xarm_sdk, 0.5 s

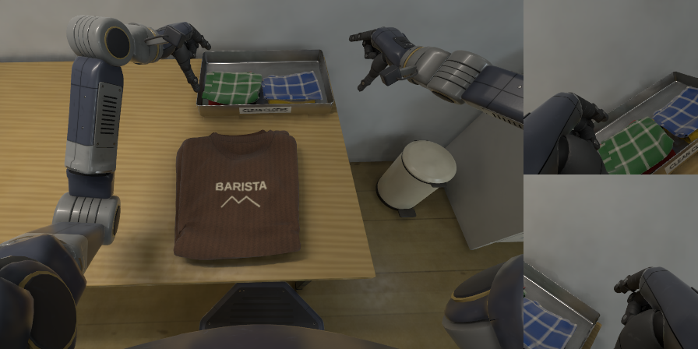R 638 -230 1018, 47 30 -83, 82 20 54, 71, tips 15 -12 123, 15 106 124, 7 43 75, -10 40 66, -21 39 59. L 619 139 1026, 21 -34 -92, -94 18 -28, 69, tips 15 12 123, 15 -101 125, 7 -44 74, -10 -40 66, -21 -39 60. Base. Head 0 60. Camera 100 -1 1420, 49 0 -87, 0 -100 0
right.set_servo_cartesian([637.6, -229.8, 1018.3, 147.2, -8.8, 109.1])
right.set_gripper_position(630)
right.move_thumb(15.0, -11.7, 123.1)
right.move_index(15.5, 105.8, 123.7)
right.move_middle(6.6, 43.1, 74.6)
right.move_ring(-10.2, 40.2, 66.4)
right.move_little(-21.3, 39.4, 59.2)
left.set_servo_cartesian([618.7, 139.3, 1026.4, -162.8, -16.6, -105.7])
left.set_gripper_position(611)
left.move_thumb(14.7, 11.7, 123.1)
left.move_index(14.8, -101.0, 125.1)
left.move_middle(6.5, -43.6, 74.2)
left.move_ring(-9.6, -40.0, 65.9)
left.move_little(-20.9, -38.7, 59.8)
base.move(0.0, 0.0, 0.0)
head.move(0.0, 60.2)

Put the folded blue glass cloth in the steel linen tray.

right.set_servo_cartesian([624.7, -243.6, 1023.7, 146.3, -8.5, 109.6])
right.set_gripper_position(631)
right.move_thumb(14.9, -12.1, 123.5)
right.move_index(15.1, 105.2, 124.2)
right.move_middle(6.6, 43.1, 74.7)
right.move_ring(-10.3, 40.7, 65.9)
right.move_little(-21.0, 39.4, 59.4)
left.set_servo_cartesian([604.7, 198.4, 1033.1, -163.8, -16.9, -105.6])
left.set_gripper_position(612)
left.move_thumb(14.8, 11.8, 123.3)
left.move_index(14.8, -105.2, 123.4)
left.move_ring(-9.6, -40.0, 65.8)
left.move_little(-20.6, -38.6, 59.9)
base.move(0.2, 0.0, 0.0)
head.move(-0.1, 60.2)
